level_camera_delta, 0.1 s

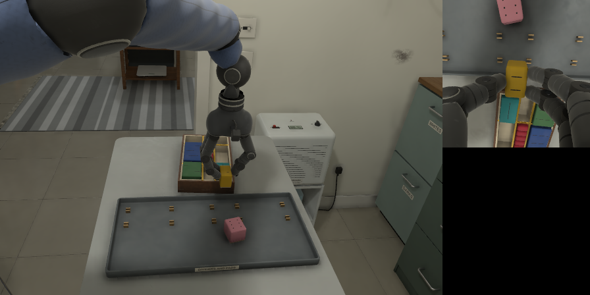R 44 540 769, 0 100 -1, -99 0 -10, 25, tips 0 -24 176, 15 23 178, -15 23 178. Base. Camera 677, 3 53 85, 100 -6 0

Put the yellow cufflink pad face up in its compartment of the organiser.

R490500559501501500485t500510497i500492498m500491497 B500500500
